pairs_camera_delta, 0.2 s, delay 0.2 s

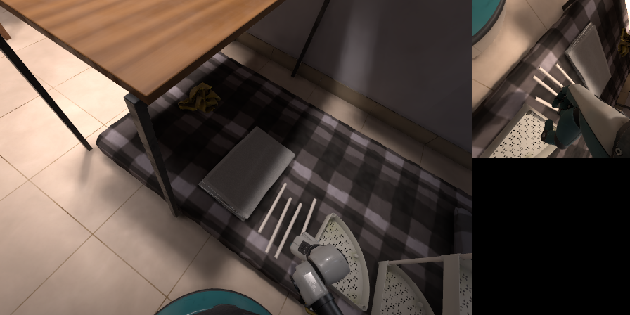R 242 328 725, 50 49 71, -66 -31 68, 15, tips 17 26 106, 17 68 107, 6 43 75, -10 40 66, -21 39 59. Base. Head -17 32. Camera 1018, 15 -48 -86

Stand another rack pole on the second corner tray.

position x=-14 y=-29 z=+26 rotation rx=+5.1 ry=-3.4 rz=+1.9 grip=+1 thumb thumb_x=+0 thumb_y=+0 thumb_z=+0 index index_x=+0 index_y=+0 index_z=+0 middle middle_x=+0 middle_y=+0 middle_z=+0 ring ring_x=+0 ring_y=+0 ring_z=+0 little little_x=+0 little_y=+0 little_z=+0 | base forward=+0 left=+0 turn_left=+0.0
